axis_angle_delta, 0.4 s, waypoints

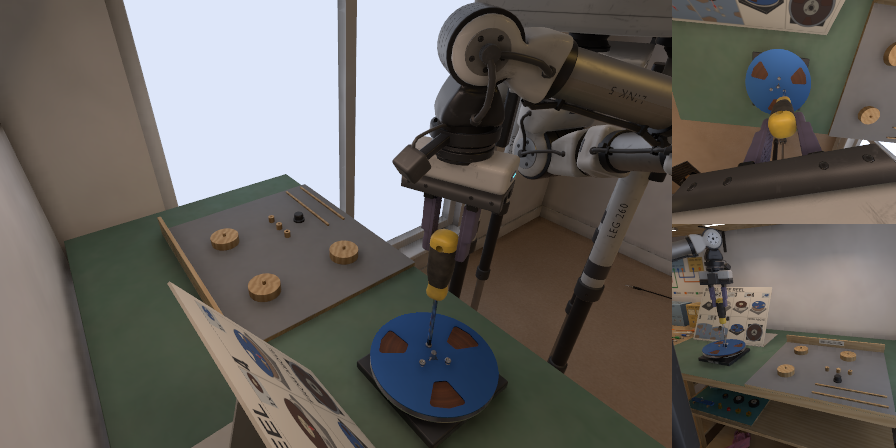R 685 -14 233, 0 0 -100, 5 -100 0, 31. Camera 1074 124 520, -66 -52 -55, -61 79 -1

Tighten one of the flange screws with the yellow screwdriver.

position: 0.0 -0.1 0.4; rotation: 0.00 0.00 1.00 33.9; gripper: 2.2
